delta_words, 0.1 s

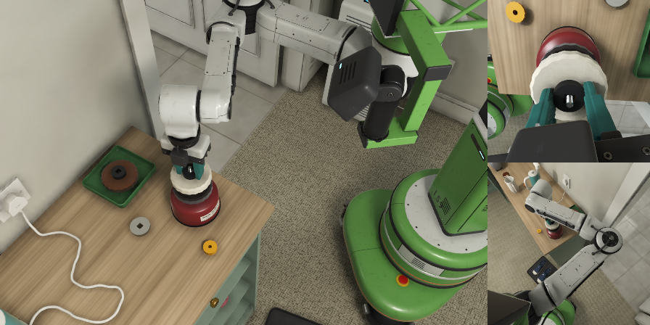R -124 912 609, 0 100 0, -95 0 32, 37. Base. Camera 1080, 0 82 57, 100 0 0

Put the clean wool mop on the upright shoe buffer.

R down 6 close 37
